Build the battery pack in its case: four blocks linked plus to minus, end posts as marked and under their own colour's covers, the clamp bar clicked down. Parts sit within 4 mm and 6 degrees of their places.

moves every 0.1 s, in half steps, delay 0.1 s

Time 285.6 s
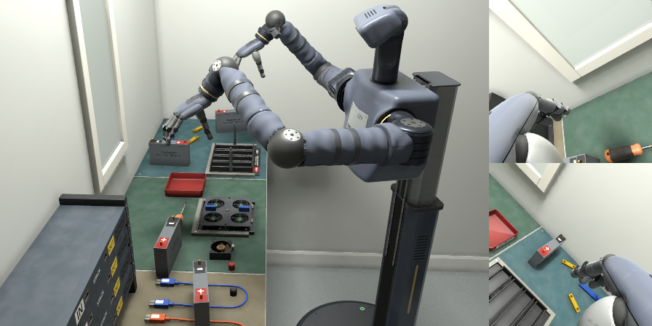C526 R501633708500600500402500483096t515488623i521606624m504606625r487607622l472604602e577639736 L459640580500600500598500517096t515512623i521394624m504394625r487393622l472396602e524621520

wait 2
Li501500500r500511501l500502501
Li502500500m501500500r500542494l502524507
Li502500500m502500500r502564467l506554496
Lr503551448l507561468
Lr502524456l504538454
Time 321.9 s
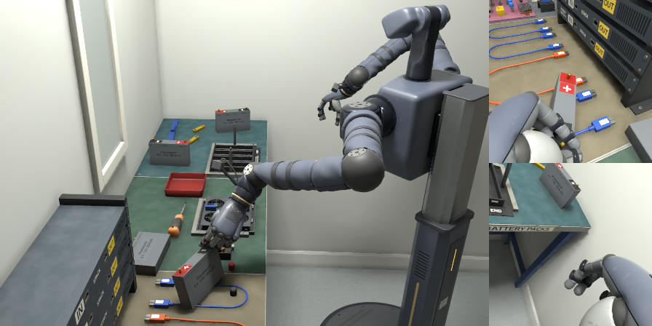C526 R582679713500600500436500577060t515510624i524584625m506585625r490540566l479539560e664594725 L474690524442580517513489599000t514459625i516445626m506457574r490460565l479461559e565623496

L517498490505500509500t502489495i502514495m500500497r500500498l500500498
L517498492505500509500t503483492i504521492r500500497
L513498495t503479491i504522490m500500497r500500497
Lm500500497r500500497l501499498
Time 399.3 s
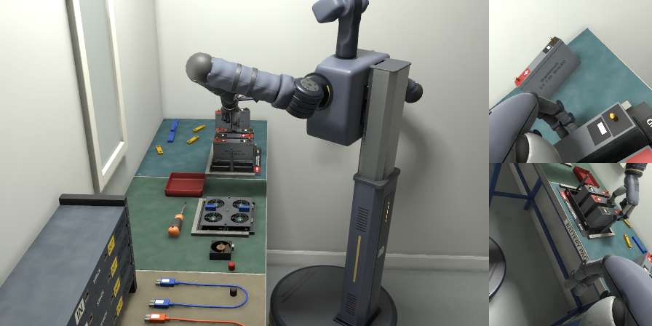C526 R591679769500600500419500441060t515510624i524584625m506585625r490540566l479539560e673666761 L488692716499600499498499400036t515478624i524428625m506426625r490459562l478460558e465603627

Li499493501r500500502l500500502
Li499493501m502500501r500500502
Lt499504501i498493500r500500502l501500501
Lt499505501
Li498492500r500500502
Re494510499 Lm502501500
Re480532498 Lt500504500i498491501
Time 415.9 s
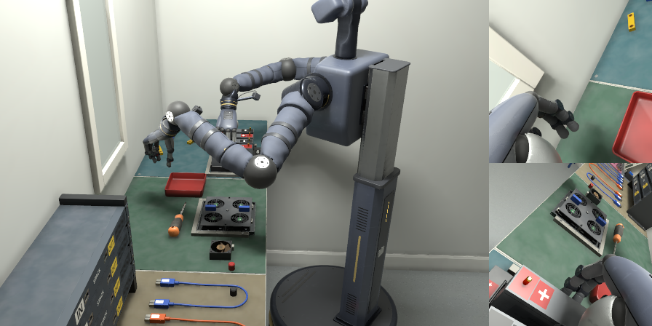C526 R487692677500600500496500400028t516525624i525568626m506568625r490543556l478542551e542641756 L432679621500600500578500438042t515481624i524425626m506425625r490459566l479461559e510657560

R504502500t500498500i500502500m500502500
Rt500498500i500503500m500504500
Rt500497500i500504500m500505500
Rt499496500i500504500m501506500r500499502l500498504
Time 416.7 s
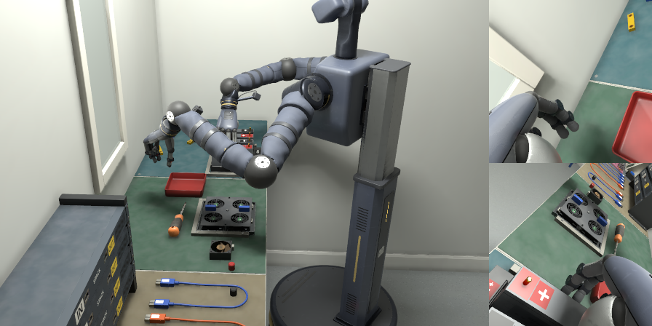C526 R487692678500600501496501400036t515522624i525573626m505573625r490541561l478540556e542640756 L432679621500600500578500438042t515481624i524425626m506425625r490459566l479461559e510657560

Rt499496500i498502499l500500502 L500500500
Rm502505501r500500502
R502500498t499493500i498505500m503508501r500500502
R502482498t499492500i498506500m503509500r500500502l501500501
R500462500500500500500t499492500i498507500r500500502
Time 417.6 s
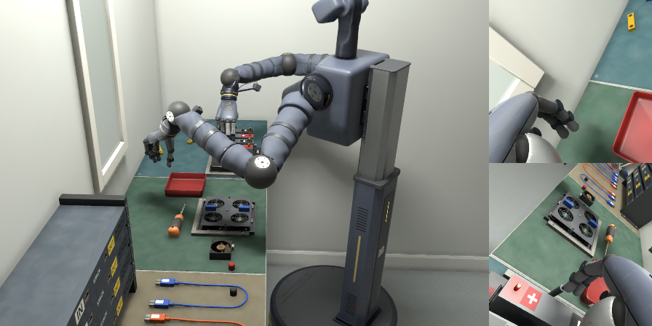C526 R486682680500600501491501400052t514514624i522580625m509583625r490541565l479539559e543634758 L432679620500600500578500438042t515481624i524425626m506425625r490459566l479461559e510657560

R478496556498534500500
R476500558498536500500i501497500
R476500558500536500500t500501500
R476500556500536500500
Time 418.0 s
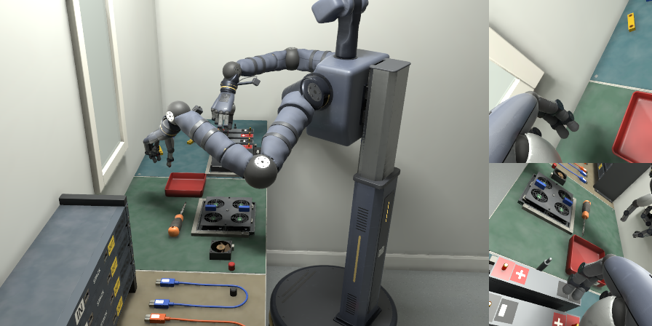C526 R481680691500600500467500406043t515518624i523576626m507576625r490540566l478539560e547632766 L432679621500600500578500438042t515481624i524425626m506425625r490459566l479461559e510657560

R476498558500536500500e520478526
R476498558500536500500e522478524
R478500558500536500500
R478500558500536500500
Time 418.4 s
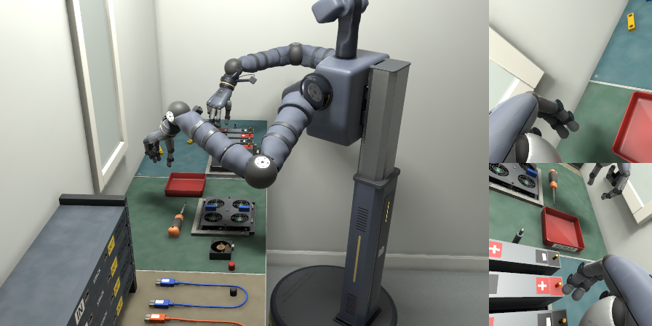C526 R476680704500600500442500419043t515518624i524575625m507576625r490540566l478539560e552628772 L432679621500600500578500438042t515481624i524425626m506425625r490459566l479461559e510657560

R476500558502536500500
R476500558502534502500
R476500558500534502500
R476500558500536500500e511478509
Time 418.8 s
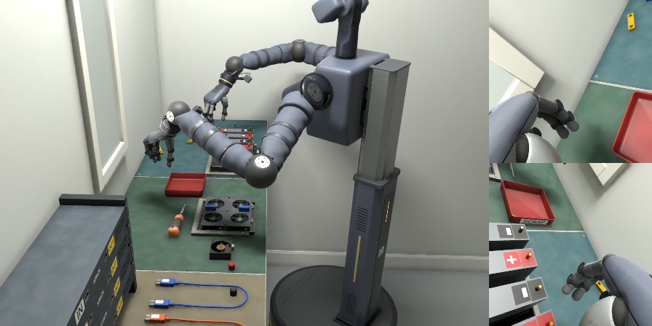C526 R471680717500600500422500437043t515518624i524575625m507576625r490540566l478539560e555626775 L432679621500600500578500438042t515481624i524425626m506425625r490459566l479461559e510657560

R476498558500536500500e509478507
R478498556500536500500
R478500556500536500500
R476500558502536500500
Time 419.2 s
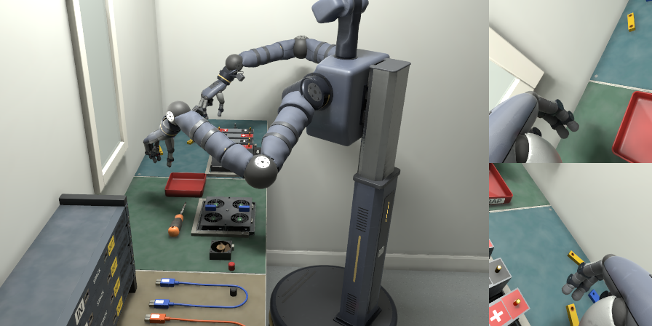C526 R465680730500600500408500461043t515518624i524575625m507576625r490540566l478539560e557623777 L432679621500600500578500438042t515481624i524425626m506425625r490459566l479461559e510657560

R476500558502536500500
R476500558500536500500
R476498558500536502500
R476500558500536502500e491486491
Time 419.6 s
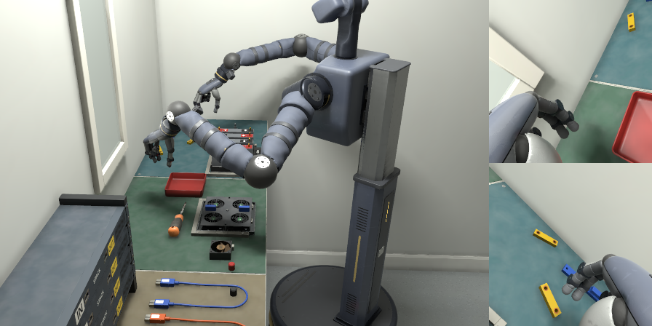C526 R460680743500600500401500488043t515518624i524575625m507576625r490540566l478539560e557621777 L432679621500600500578500438042t515481624i524425626m506425625r490459566l479461559e510657560

R478500558500536500500e489488489
R476498556502536500500
R476500556502536500500
R476502556500536500500
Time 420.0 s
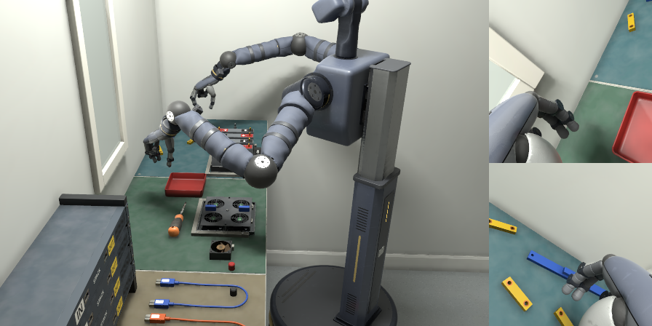C526 R455680756500600500401500516043t515518624i524575625m507576625r490540566l478539560e555620775 L432679621500600500578500438042t515481624i524425626m506425625r490459566l479461559e510657560

R478514558500534500500
R478528556500534500500
R481554546502530500500
R484576537502524500500
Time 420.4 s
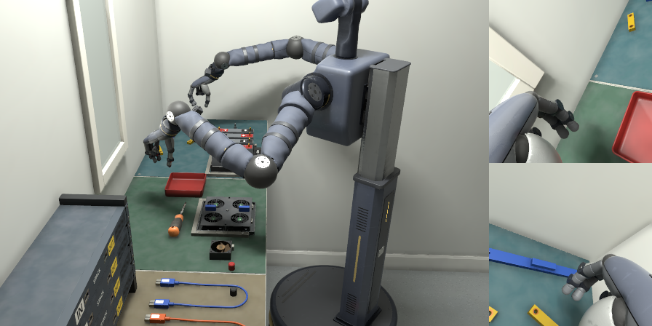C526 R450683768500600499409500542043t515518624i524575625m507576625r490540566l478539560e551623770 L432679621500600500578500438042t515481624i524425626m506425625r490459566l479461559e510657560

R490590523500514500500e479548472
R495588512500506502500
R498568504502502502500
R500546500
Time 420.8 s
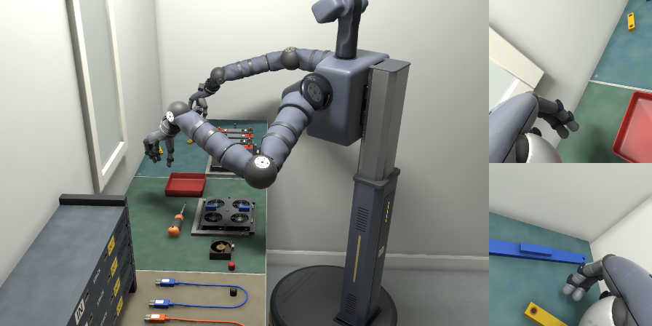C526 R447703774500600500415500553043t515518624i524575625m507576625r490540566l478539560e546635764 L432679621500600500578500438042t515481624i524425626m506425625r490459566l479461559e510657560

R502522500
hold
hold
hold
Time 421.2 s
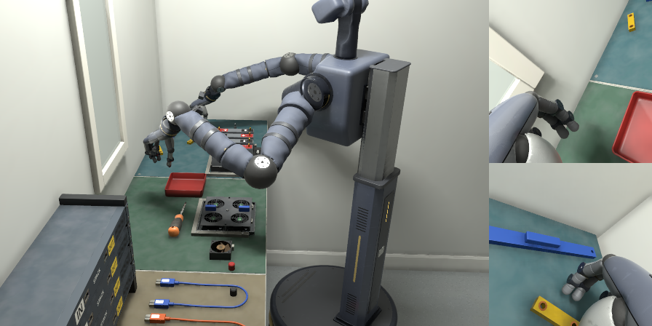C526 R447708774500600500415499553043t515518624i524575625m507576625r490540566l478539560e546637763 L432679621500600500578500438042t515481624i524425626m506425625r490459566l479461559e510657560

hold
R500500500
R498500500
hold
R500500500
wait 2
R502510500t500504500i500495500m500495500
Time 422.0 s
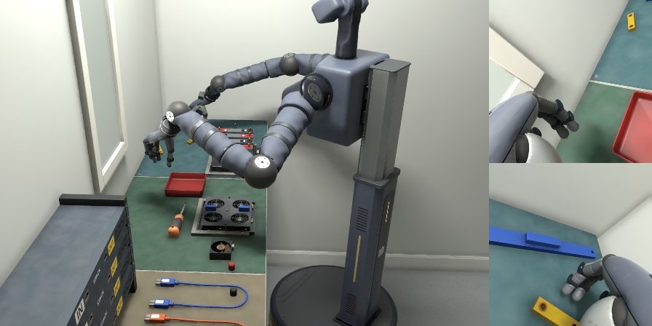C526 R447708774500600500415499553043t515518624i524575625m507576625r490540566l478539560e546637763 L432679621500600500578500438042t515481624i524425626m506425625r490459566l479461559e510657560

R504520500500502500500
R504522500t500504500i500495500m500495500
R502518502t500504500i500495500m500495500e498522496
R502512502500500498500t500504500i500495500m500495500
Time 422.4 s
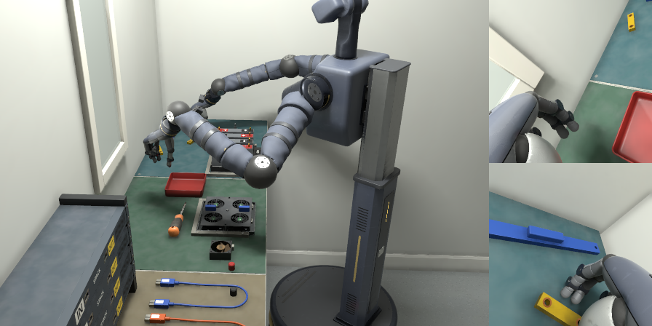C526 R447711774500600500416499554033t515522624i524570625m507571625r490540566l478539560e546639762 L432679621500600500578500438042t515481624i524425626m506425625r490459566l479461559e510657560

Rt500504500i500495500m500495500
Rt500504500i500494500m500495500
Rt499504500i500494500m500495500
Rt499504500i500494500m500495500
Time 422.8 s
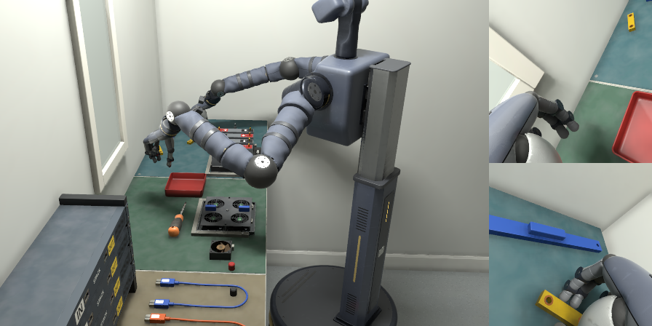C526 R447712774500600500416500554021t515527624i524562626m507564625r490540566l478539560e546642761 L432679621500600500578500438042t515481624i524425626m506425625r490459566l479461559e510657560

Rt500504500i500494500m500495500
Rt500504500i500494500m500495500
Rt501500500i499499500m500495500
R500498500t501507498i499496498m499498498
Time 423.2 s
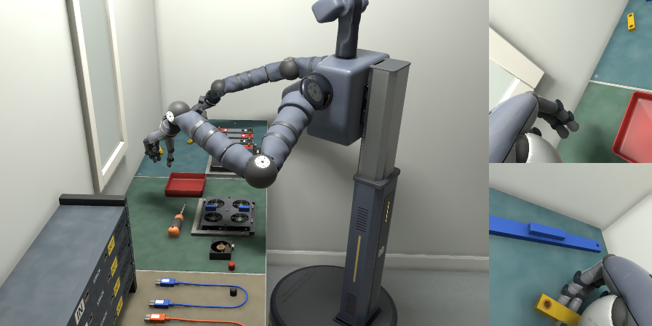C526 R447712774500600500416500554015t515528625i525558626m507559626r490540566l478539560e546641762 L432679621500600500578500438042t515481624i524425626m506425625r490459566l479461559e510657560

R500482500t502516495i498493497m499495497r500500498l501501498
R500462498t502523492i498489496m499493496r500500497
R505436490500498500500t502522493i498489496m499491496l501501497
R510420479498496500500i498488496r500500497
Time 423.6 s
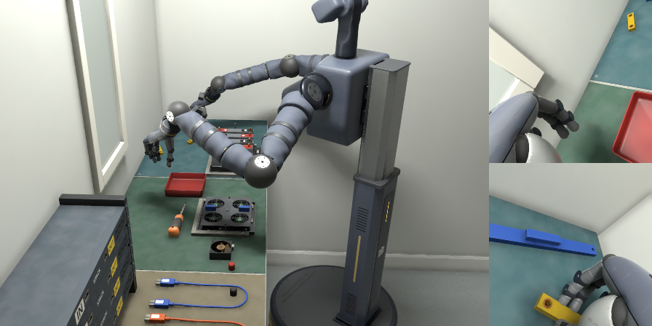C526 R448705773500600500415500553013t515531624i524558626m506559625r490540563l479540558e547637765 L432679621500600500578500438042t515481624i524425626m506425625r490459566l479461559e510657560

R518424458498490500500r500500497l500500498
R525440434500484500500l500500498e519450530
R530458419500482500500r500500497l500500498e518456522
R533474409500480500500e515468516
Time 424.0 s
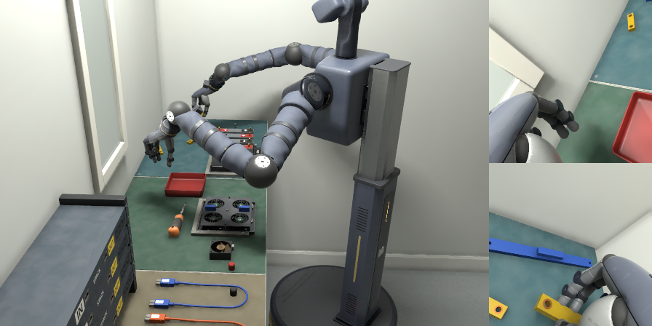C526 R452692762500600500411500546013t515531624i524558626m506559625r490540561l479540555e551628770 L432679621500600500578500438042t515481624i524425626m506425625r490459566l479461559e510657560

R535480407500480500500r500501497l500501498e507478509
R535478409498480498500e506478505
R535480409498478498500e502480500
R535480407498478500500r500501498l500501498e498478496
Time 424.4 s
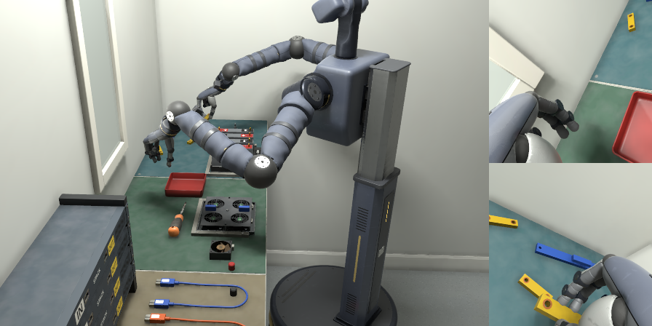C526 R461686740500600500404500529013t515531624i524558626m506559625r490541558l478541553e553621772 L432679621500600500578500438042t515481624i524425626m506425625r490459566l479461559e510657560

R535480407498480500500
R533480409500480500500
R531484415500480500500t502521493i497488495r499502499
R528488422500482498500
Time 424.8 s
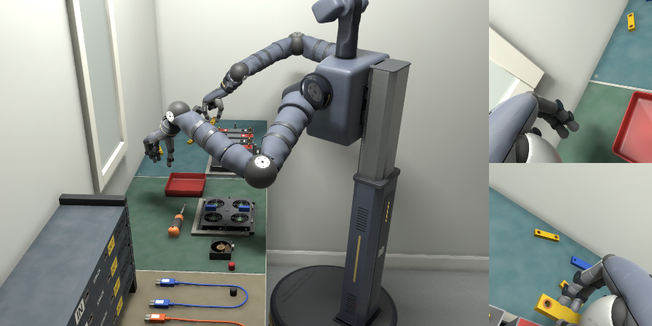C526 R467683722500600500401500516013t515531624i524558626m506559625r490542556l478542551e552618771 L432679621500600500578500438042t515481624i524425626m506425625r490459566l479461559e510657560

R522502444500488498500
R513512469498492500500
R505510486e498500498
R502504498
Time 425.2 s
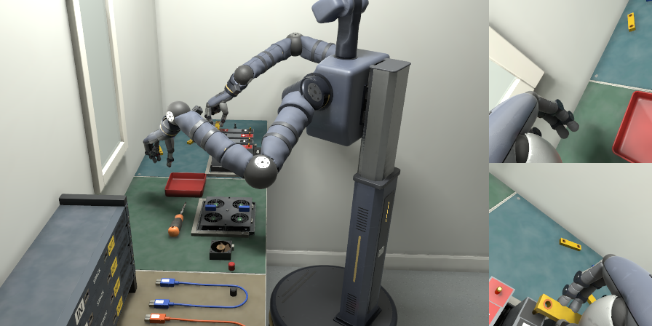C526 R471683711500600499400500507013t514531624i523558626m505559625r489543556l478542551e550618768 L432679620500600500578500438042t515481624i524425626m506425625r490459566l479461559e510657560

hold
hold
R502500498498502502500
R506504499498504504500
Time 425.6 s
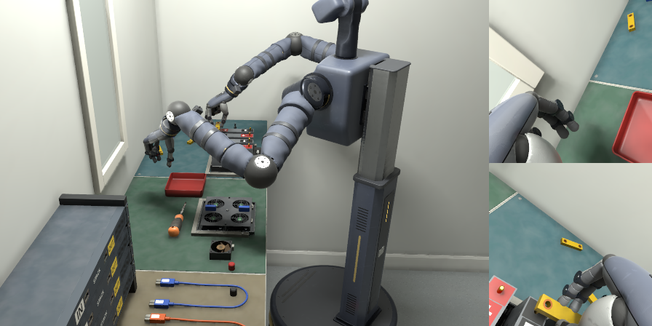C526 R471683711500600499400500508013t514531624i523558626m505559625r489543556l478542551e550618768 L432679621500600500578500438042t515481624i524425626m506425625r490459566l479461559e510657560

R506508501
R502512500
R500514500
R500516500
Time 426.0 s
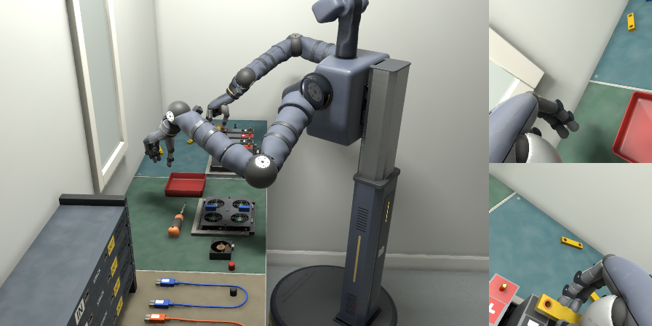C526 R472686711499600498400499509013t514531624i523558626m505559625r489543556l478542551e550619769 L432679621500600500578500438042t515481624i524425626m506425625r490459566l479461559e510657560

R500514500
R500512500
hold
hold
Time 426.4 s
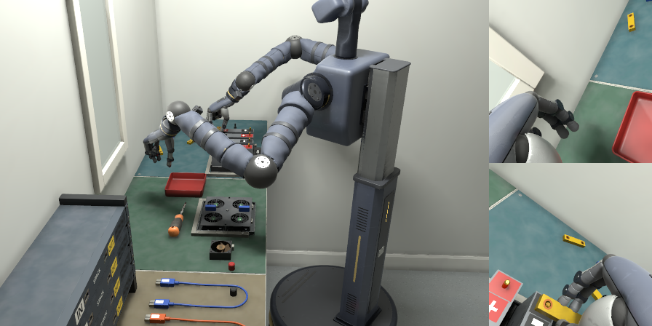C526 R472688711498600498400498509013t514531624i523557626m505559625r489543556l478542551e550621769 L432679621500600500578500438042t515481624i524425626m506425625r490459566l479461559e510657560

hold
Rt502516495i499491497m500493497
Rt501505499i500497499m500498499
Rt500499500i500501500m500501500
Rt500498500i499502500m500502500
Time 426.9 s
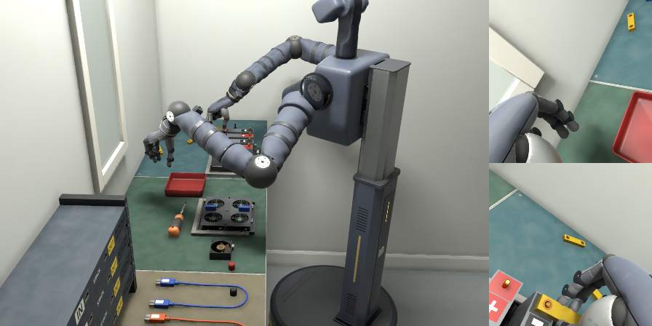C526 R472688711498600498400499509014t514530624i524558626m506559625r489543556l478542551e550621769 L432679621500600500578500438042t515481624i524425626m506425625r490459566l479461559e510657560

Rt500497500i499503500m500503500
R500502500t500496500i500504500m500504500
Rt501489500i500515500m500512500r500498504l501498502
Rt501491500i500515500m500513500r500499503l501497503
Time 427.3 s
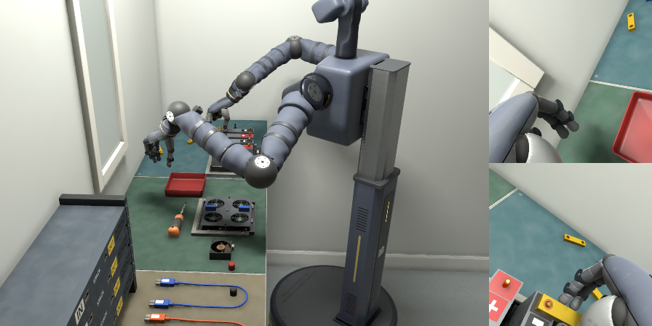C526 R472689711499600498400499509022t514526624i523562626m506563625r489543556l478542551e550621769 L432679621500600500578500438042t515481624i524425626m506425625r490459566l479461559e510657560

Rt501494500i500511500r500498507l501498505
Rr500500504
Rm501501500r500500503
Rr500500502l500500502
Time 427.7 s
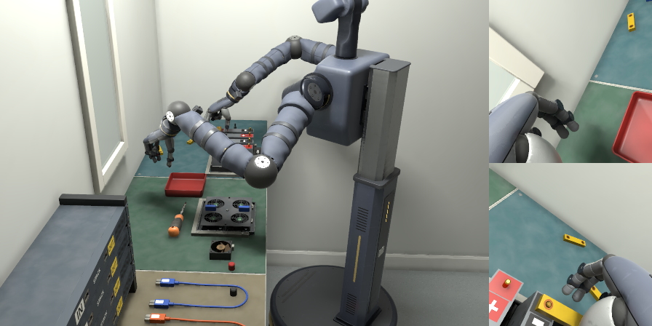C526 R472689711498600498400499509042t515518624i523575626m506575625r490541562l479539556e550621769 L432679621500600500578500438042t515481624i524425626m506425625r490459566l479461559e510657560

R500496502r500500502
R498480504r500500502l500500502
R491464511500504500500r500500502l501500502
R473462531500510500500
R454468554500516500500r500499501e497484494
